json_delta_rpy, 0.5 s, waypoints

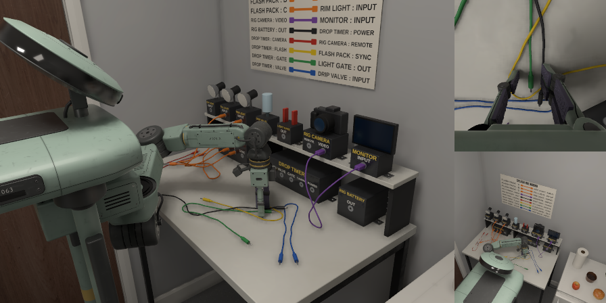R 639 10 22, 2 -2 -100, 70 72 0, 42. Base. Camera 4 -787 630, 50 78 -37, 83 -56 -6

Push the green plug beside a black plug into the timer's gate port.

{"arm": {"position": {"x": 3.1, "y": 2.9, "z": -1.0}}}
